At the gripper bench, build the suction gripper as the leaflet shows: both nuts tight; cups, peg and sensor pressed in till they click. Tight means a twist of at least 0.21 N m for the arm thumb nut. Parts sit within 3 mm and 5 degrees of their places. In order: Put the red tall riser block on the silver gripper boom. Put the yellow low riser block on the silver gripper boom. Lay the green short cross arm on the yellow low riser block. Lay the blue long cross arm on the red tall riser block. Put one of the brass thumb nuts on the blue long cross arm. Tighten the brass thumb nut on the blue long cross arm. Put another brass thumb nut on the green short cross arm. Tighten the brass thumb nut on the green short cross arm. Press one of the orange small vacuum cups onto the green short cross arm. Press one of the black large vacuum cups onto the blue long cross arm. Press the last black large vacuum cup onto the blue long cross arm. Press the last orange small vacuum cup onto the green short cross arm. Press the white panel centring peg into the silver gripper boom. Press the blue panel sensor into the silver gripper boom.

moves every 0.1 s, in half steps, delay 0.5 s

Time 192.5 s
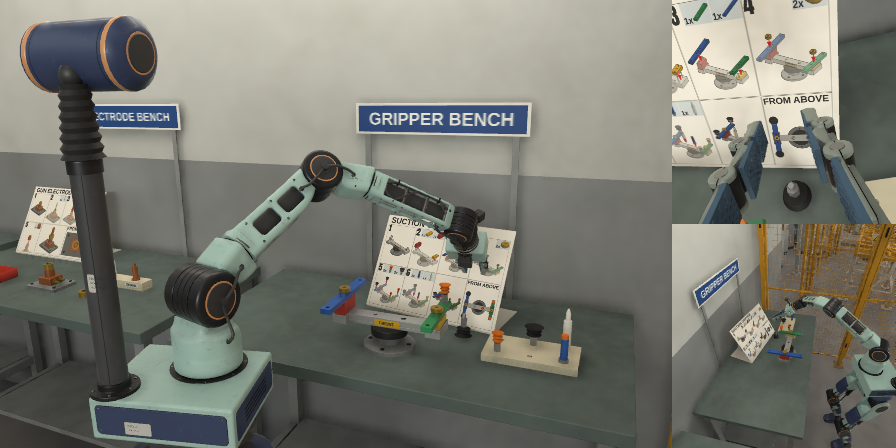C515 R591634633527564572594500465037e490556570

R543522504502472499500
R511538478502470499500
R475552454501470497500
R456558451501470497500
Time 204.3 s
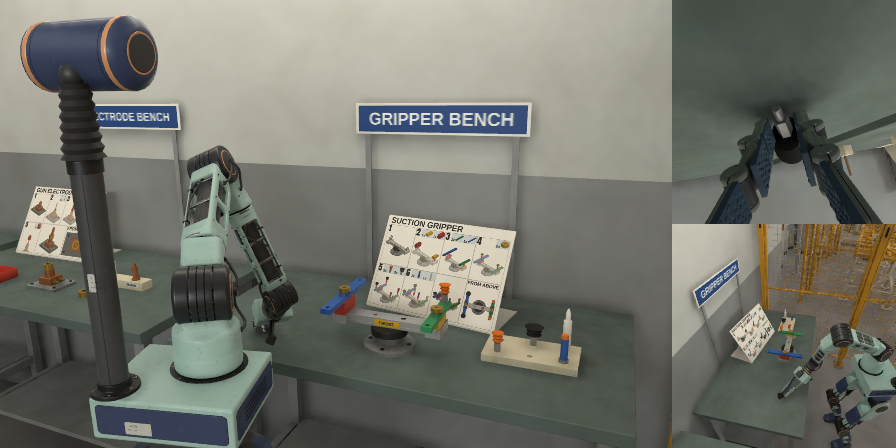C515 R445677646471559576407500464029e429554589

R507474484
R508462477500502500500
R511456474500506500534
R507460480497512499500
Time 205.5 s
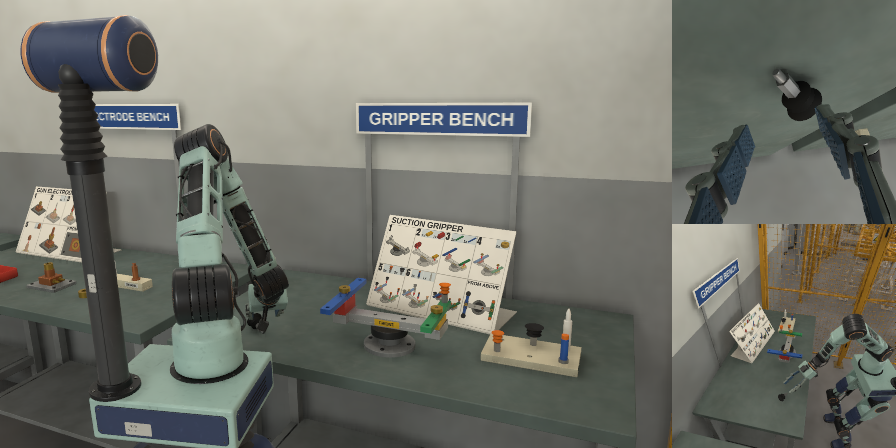C515 R447664641484561578402500480068e424540578

R496488510496538500500e394536446
R497488510496540500500e426522450
R495488509494538500500e454512460
R493488509494538500500e471506471
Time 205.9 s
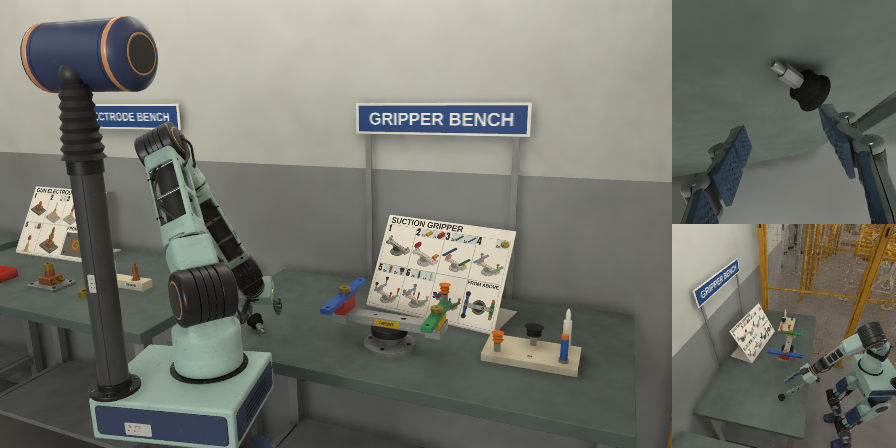C515 R446662643505565576400499507068e404539570

R496488510494538502500e484502483
R495488509494536502500
R495488509494536502500
R495488509495538504500e532482515
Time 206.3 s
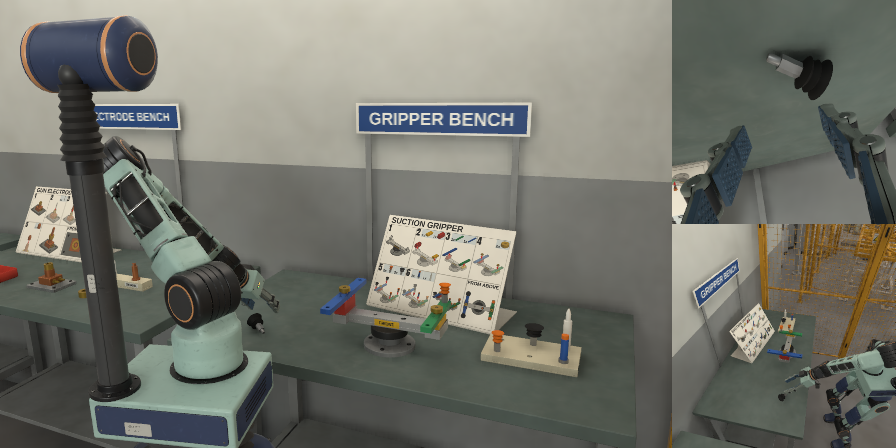C515 R445659645525568569406499535068e383545559

R496486510495538504500e544478523
R496484510495538504500e546482529
R493486509495536504500e548488532
R493486509496536506500e547492537
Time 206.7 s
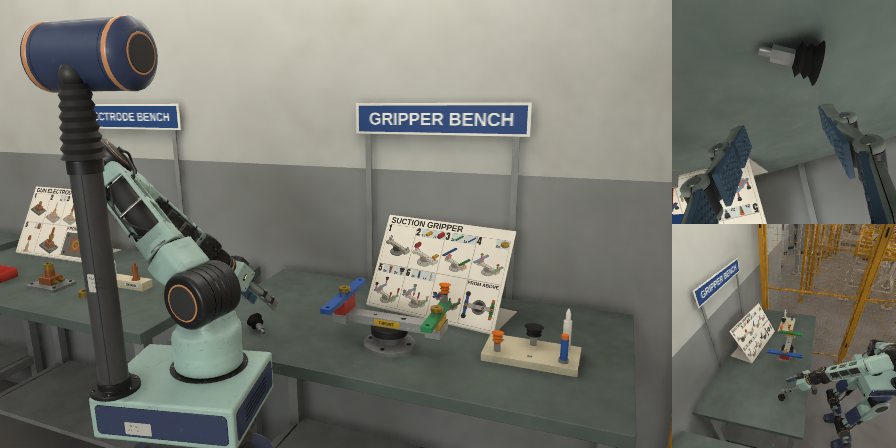C515 R444656648542572556420500560068e380545555

R495486509496536506500e545498538
R493486509496536506500e544504538
R493486509496538506500e544510540
R493488509499536507500e542512539
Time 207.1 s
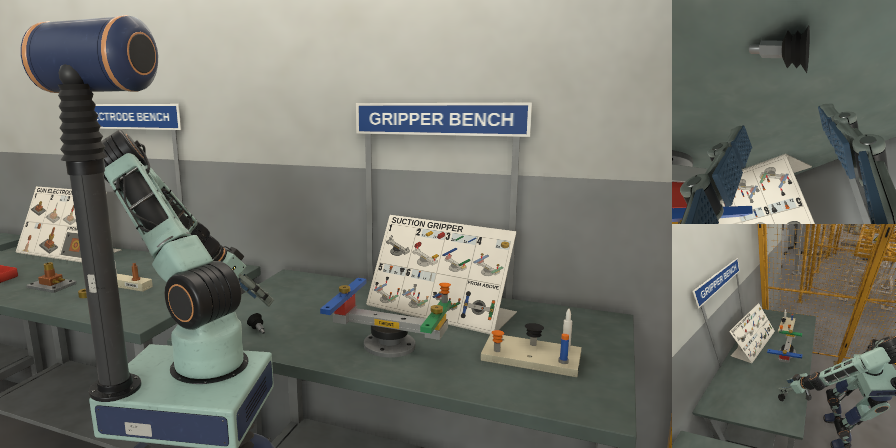C515 R443654650553575540441500580068e388541559

R493488509499536507500e542516539
R495488509499538507500e543520541
R496488510499538507500e543524541
R495492509499536507500e540528540
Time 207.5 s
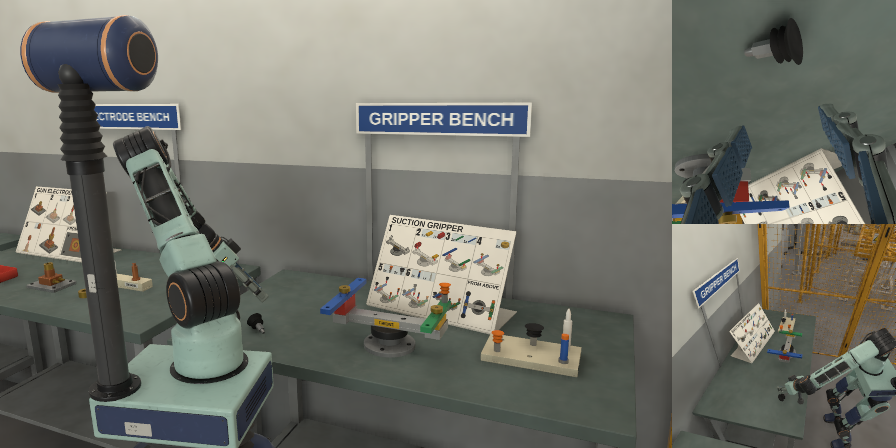C515 R442651652559578522466500594068e398541567

R494498507500536506500e539530538
R496502506500538506500e541532537
R500506504500536506500e542534535
R499510503502536506500e541534533
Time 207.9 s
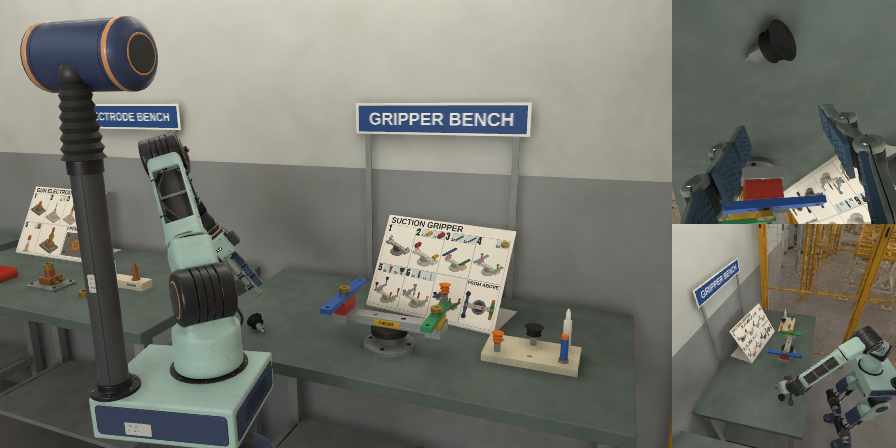C515 R441648654558581504494500600068e407544576

R498514501502538506500e542536530
R498516501502538506500e542536528
R500518500502536506500e543536526
R500516500502536506500e541534522
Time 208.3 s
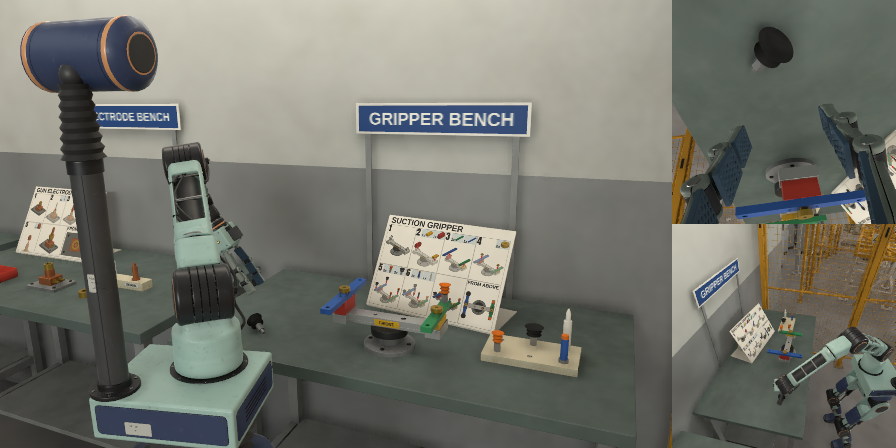C515 R440648655553584488523500597068e416551585

R499516498504538505500e541532520
R500516500504536505500e541530516
R500516500504536505500e541530516
R498516501503534503500e537528511
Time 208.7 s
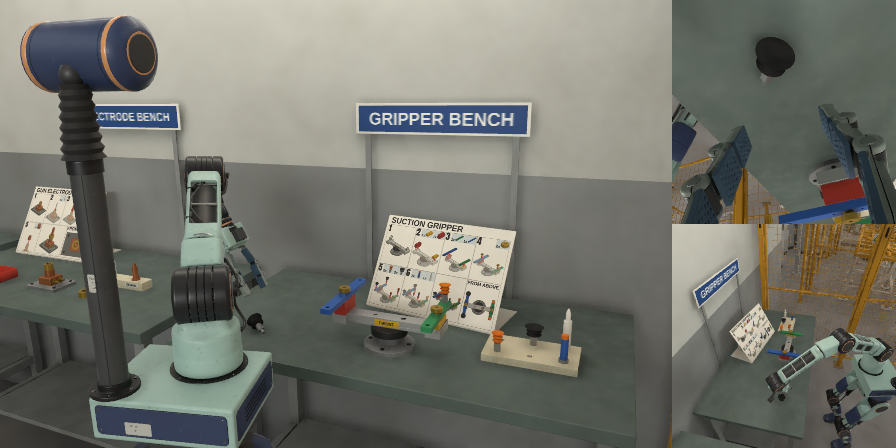C515 R439651656544587475550500587068e425559591

R498514501503528503500e531520507
R498510501503520503500e523512504
R500504500501512502500e516510502
R502502499500506500500
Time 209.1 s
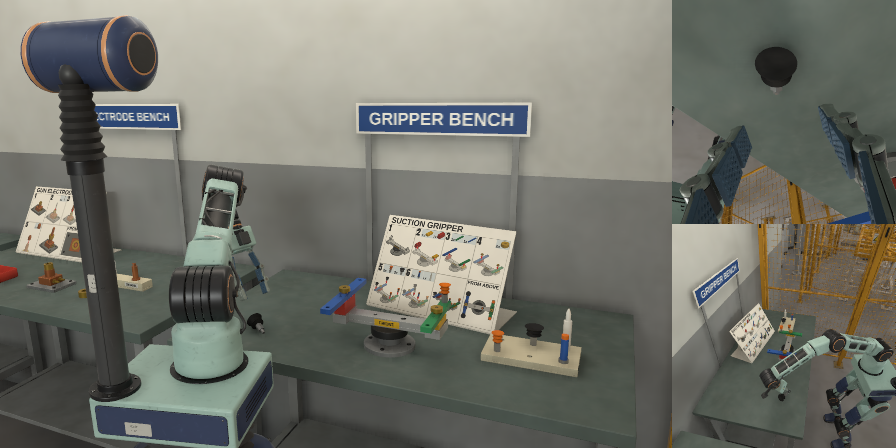C515 R439655655532589467572500569068e434566595

R500502500
hold
hold
R501508502500498500500
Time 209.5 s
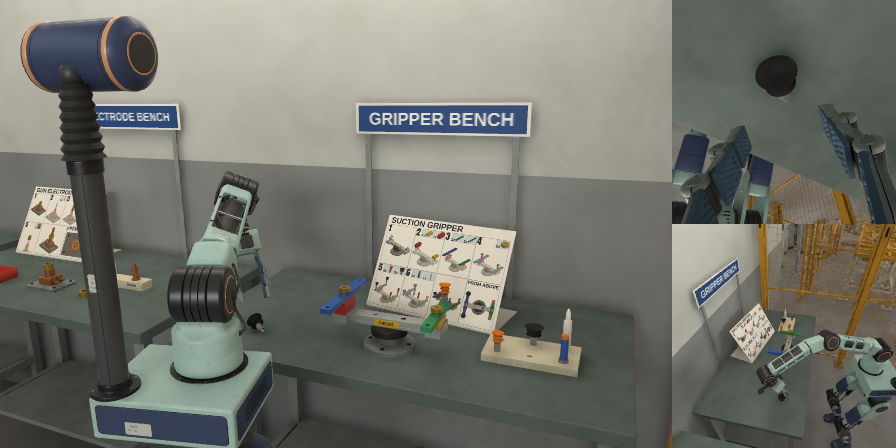C515 R439658655522591464585500552068e441570597

R499518503500496500500
R500532504500494500500
R500542506500494500490
R500546506501494502500
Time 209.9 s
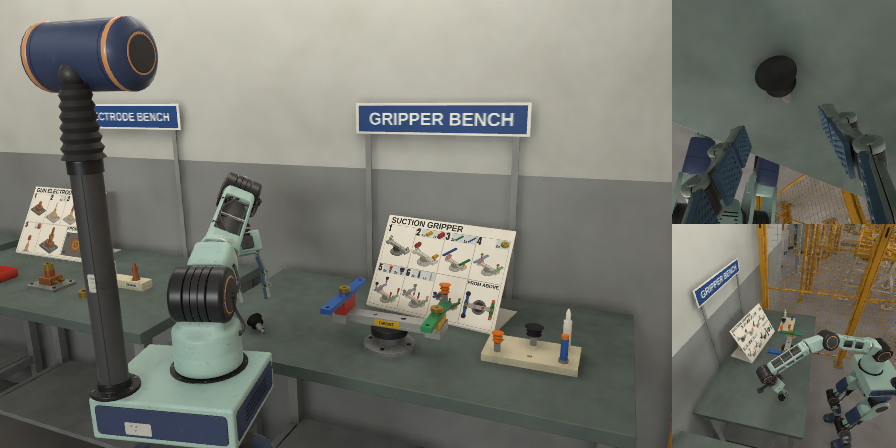C515 R439658655521591463587500550068e442571597

R499546503
R500544500
R501540502e507528508
R501532502e509524505
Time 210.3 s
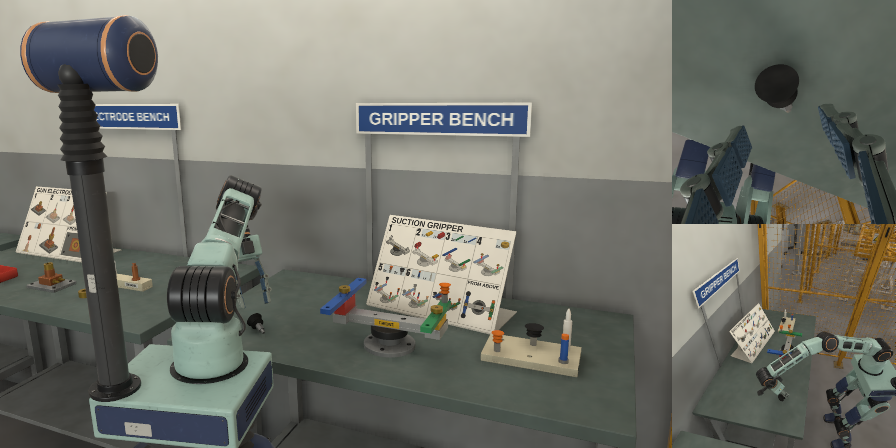C515 R439663656523591464585500553068e441573598

R500522500e503512503
Re501504502
hold
hold
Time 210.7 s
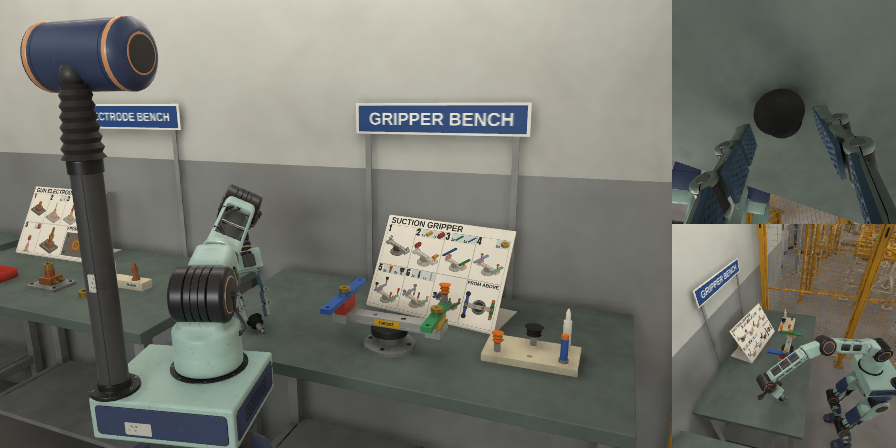C515 R439673656523591465584500554058e441579600

R501500502500500500478
hold
hold
hold
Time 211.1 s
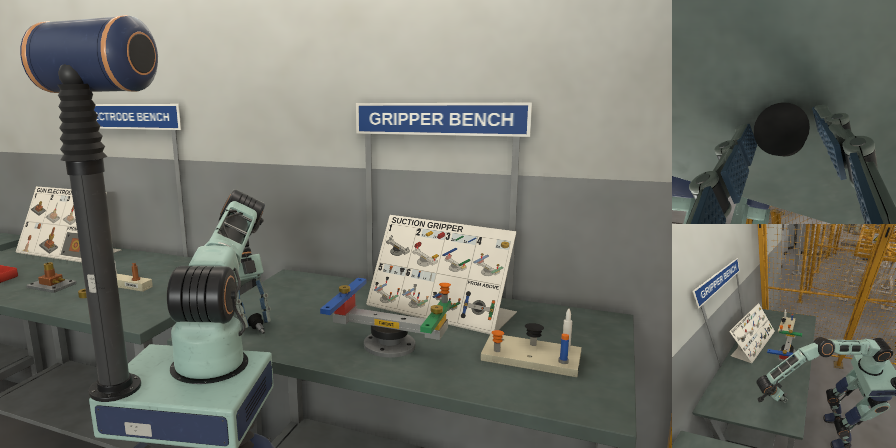C515 R439677656523591465584500554058e442583601

hold
hold
hold
hold
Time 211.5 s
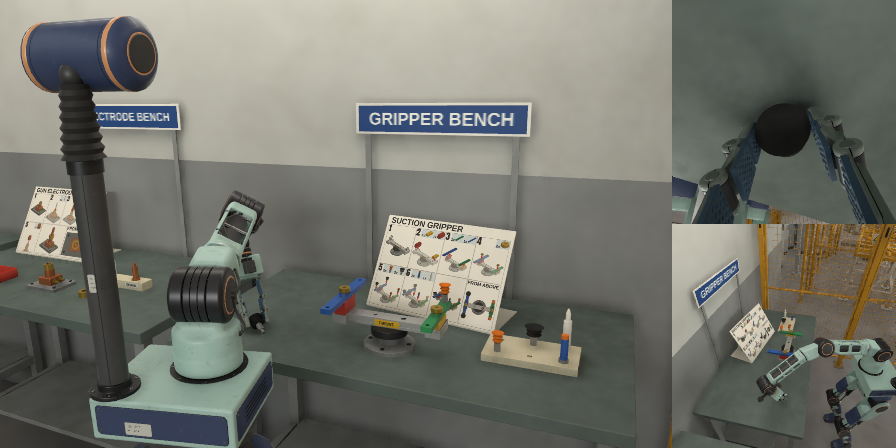C515 R439677657523591465584500554047e442583601

hold
R499488498500500500497
R499472498
R500454500502502499500
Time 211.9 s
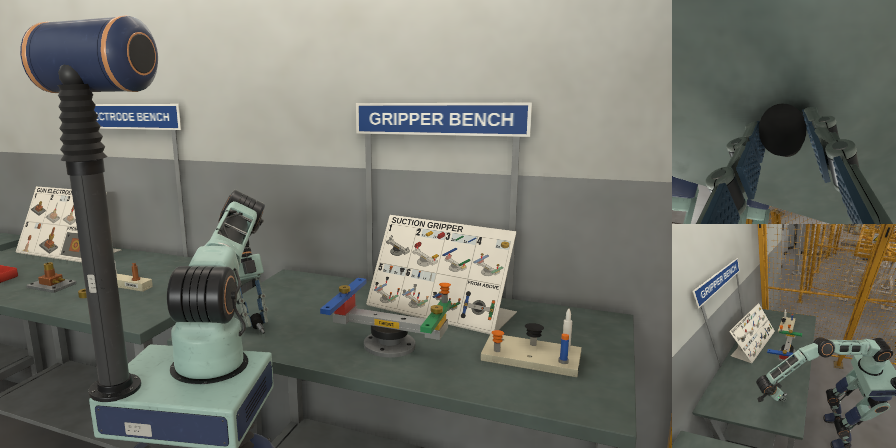C515 R439677657523591465584500554039e442583601

R498442501505504502500
R494434502511510506500
R493434503515516509500
R491438506520518511500e547434468
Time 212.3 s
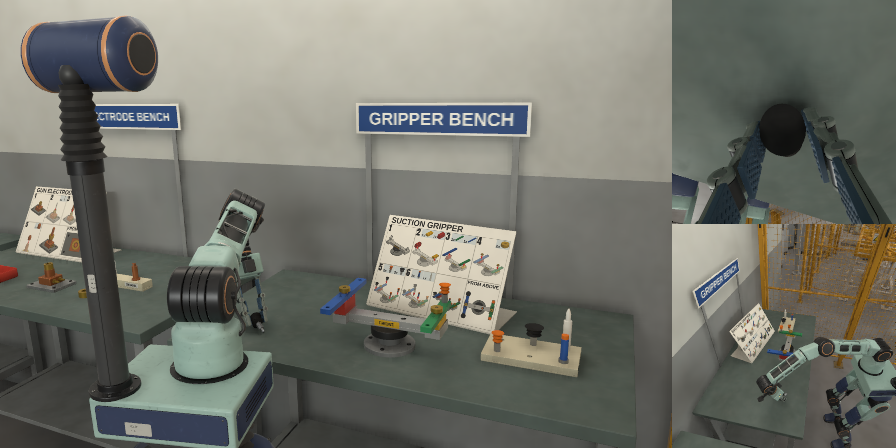C515 R439675656523591465584500555038e442582600

R490438506524520512500e555430460
R490436506524522512500
R488436507524524512500e539434452
R488436507525522509500e540440449
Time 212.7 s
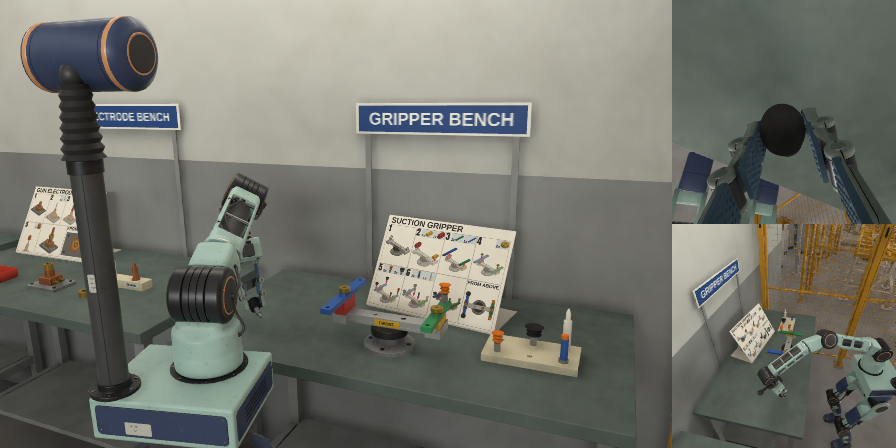C515 R438662657518593470587499550037e445572597

R490436506527522508500
R490438506526522507500
R490440506525522507500
R491448506521518504500
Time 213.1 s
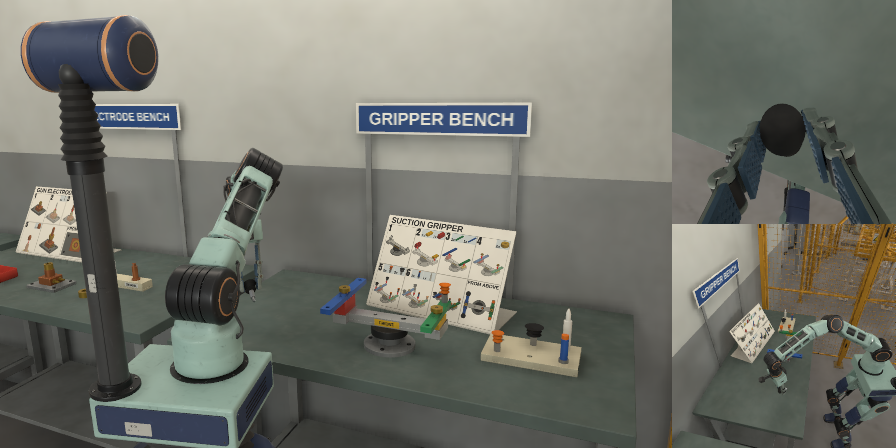C515 R436649659506599485594499535037e455557589

R493458505519514503500
R495472504512510502500
R499482503507506501500
hold
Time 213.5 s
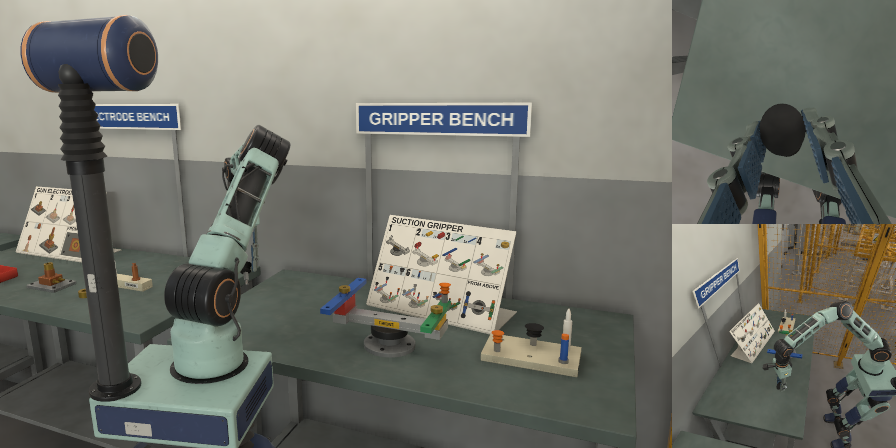C515 R434636660500600503598499521037e461543577

hold
R500500500
hold
hold
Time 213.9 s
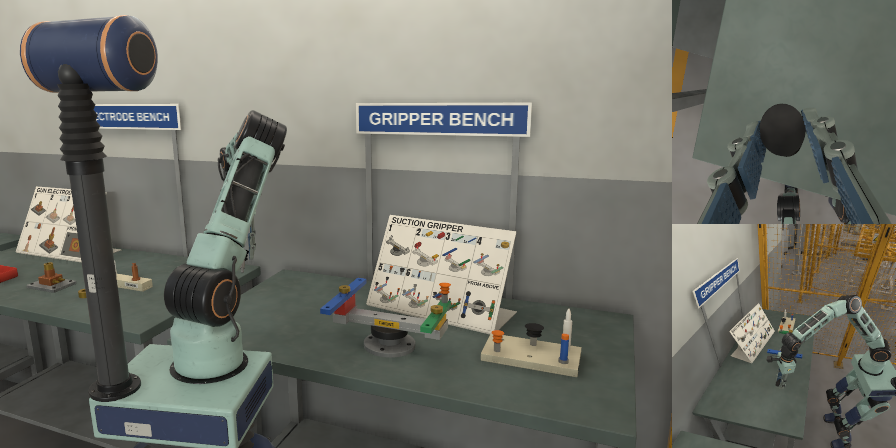C515 R432626661499598518600500509037e461534568

B499498500
B496494500
B493490500
B491486500
B489482500
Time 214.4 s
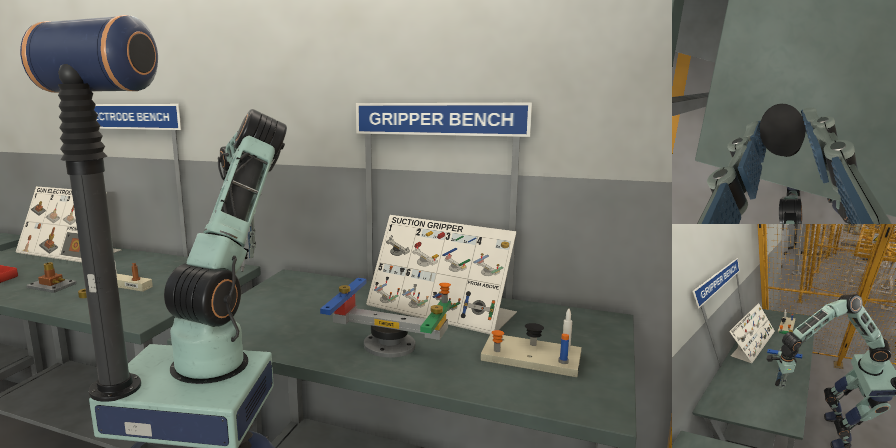C515 R432626662498598519600500508037e461533568

B487478500
B485475500
B482472500
B481470501
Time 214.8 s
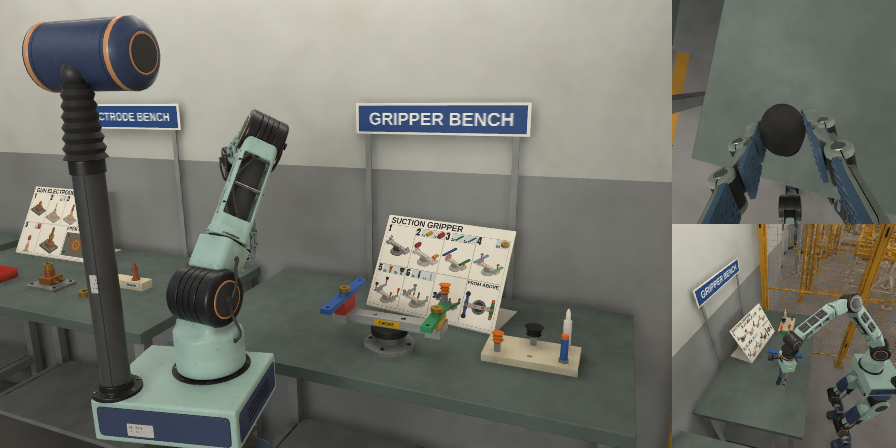C515 R433626660498598519600500508037e463533566

B479467501
B478466500
B477464500
B477463500
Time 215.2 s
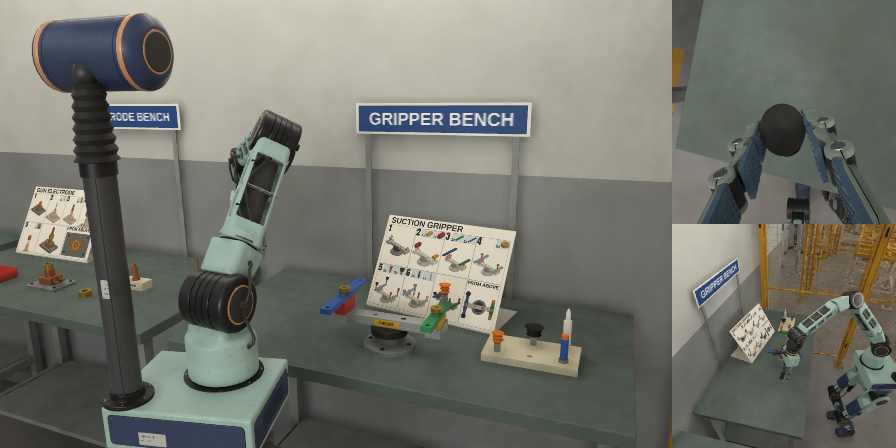C515 R442626653498598519600500508037e471533558

R500498500500502500500 B477463500
B477462500
B477462501
B477463501
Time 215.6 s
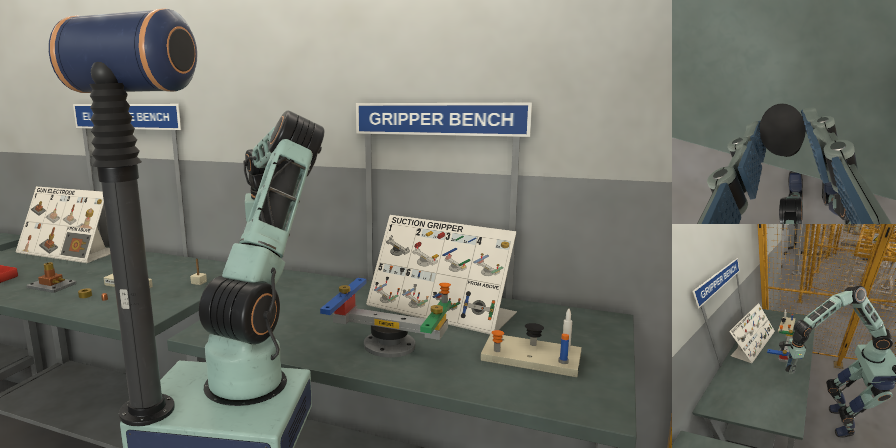C515 R454626641498598519600500508037e483533547

B478465500
B479467500
B480470500
B482472500
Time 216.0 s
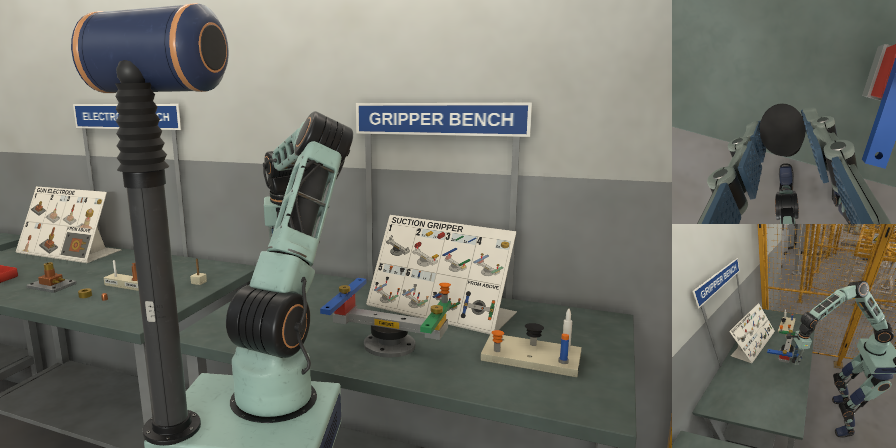C515 R468625628498598519600500508037e497533534

B484474500
B486477500
B488481500
B491486501
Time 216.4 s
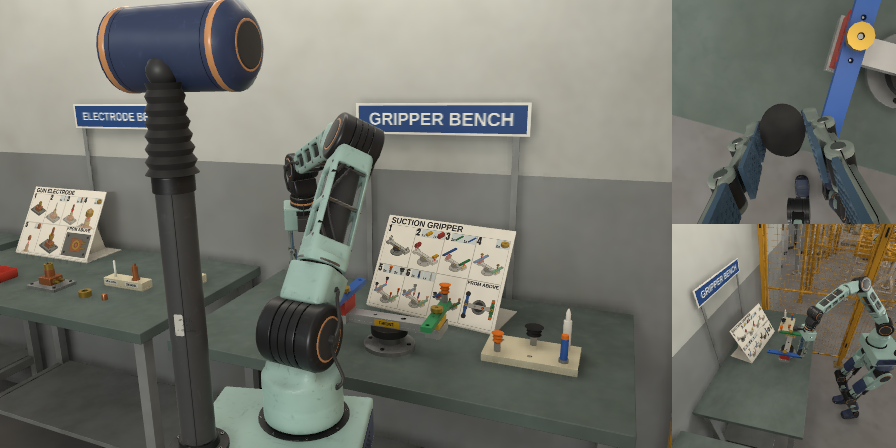C515 R482625615498598519600500508037e510533521

B493489501
B496493500
hold
hold
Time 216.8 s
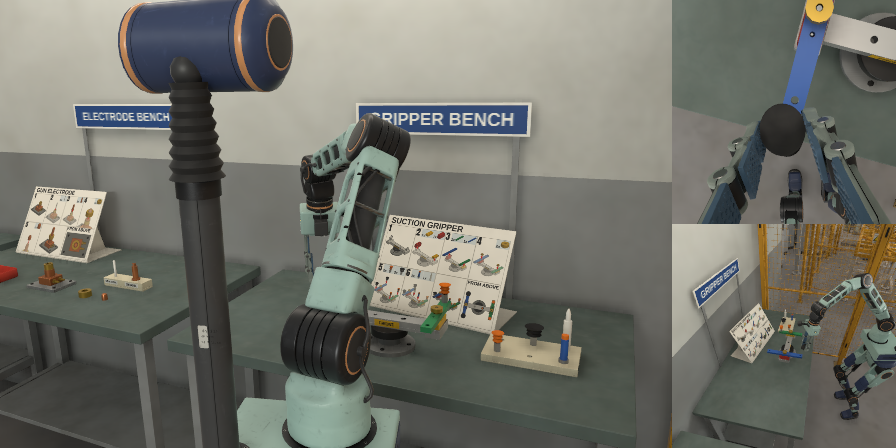C515 R492625606498598519600500508037e520533512

hold
hold
hold
hold
